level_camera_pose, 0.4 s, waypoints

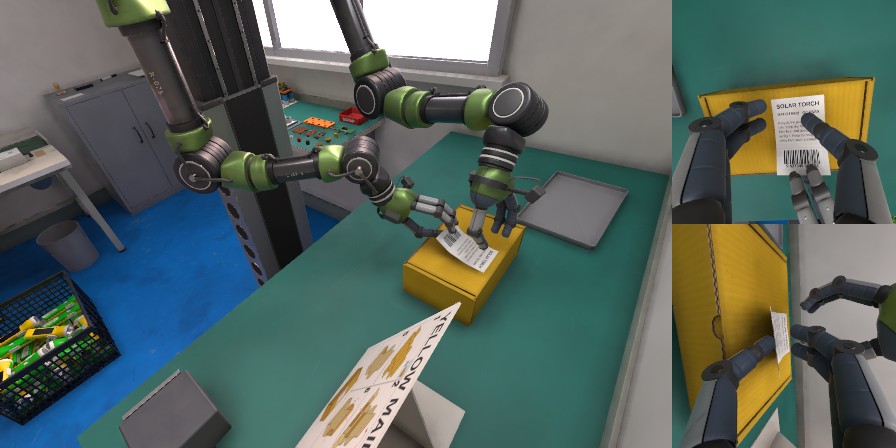R 180 471 525, 86 40 -32, 33 -91 -25, 16, tips 0 -18 146, 12 15 147, -12 15 146. L 257 461 482, 14 98 -10, -81 5 -59, 38, tips 0 28 145, 12 -27 147, -12 -27 147. Base. Camera 602, -8 63 77, 99 12 0
R545618381586540468533409475016t500500500i500500500m500500500 L564615370514598490419505441038t500500500i500500500m500500500 B500500500

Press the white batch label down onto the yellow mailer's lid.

R544620382583548470539413469016i500499500 L561621367514598490419505441038
